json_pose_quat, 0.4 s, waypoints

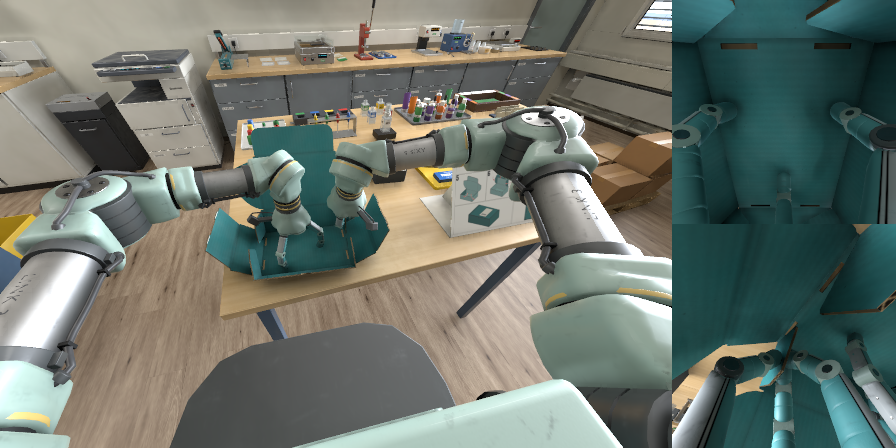R 544 -124 67, 36 -1 -93, 5 100 0, 0, tips 0 -11 146, 4 3 146, -6 3 145. L 510 17 17, 0 0 -100, 89 46 0, 110, tips 0 63 147, 55 -32 146, -55 -32 146. Base. Head -11 46. Camera 102 -16 512, 68 -13 -72, -19 -98 0
{"right": {"position": [0.544, -0.124, 0.067], "rotation": [0.181, 0.023, 0.983, -0.002], "gripper": 0.000, "thumb": [0.000, -0.011, 0.146], "index": [0.004, 0.003, 0.146], "middle": [-0.006, 0.003, 0.145]}, "left": {"position": [0.510, 0.017, 0.017], "rotation": [0.002, -0.521, -0.854, 0.001], "gripper": 0.110, "thumb": [0.000, 0.063, 0.147], "index": [0.055, -0.032, 0.146], "middle": [-0.055, -0.032, 0.146]}, "base": [0.000, 0.000, 0.000], "head": [-0.195, 0.799]}

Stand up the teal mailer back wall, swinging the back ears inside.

{"right": {"position": [0.522, -0.124, 0.040], "rotation": [0.172, 0.024, 0.985, -0.004], "gripper": 0.019, "thumb": [0.000, 0.009, 0.134], "index": [-0.020, -0.012, 0.126], "middle": [0.018, -0.010, 0.126]}, "left": {"position": [0.509, 0.018, 0.000], "rotation": [0.001, -0.518, -0.855, -0.001], "gripper": 0.095, "index": [0.047, -0.030, 0.148], "middle": [-0.055, -0.031, 0.148]}}
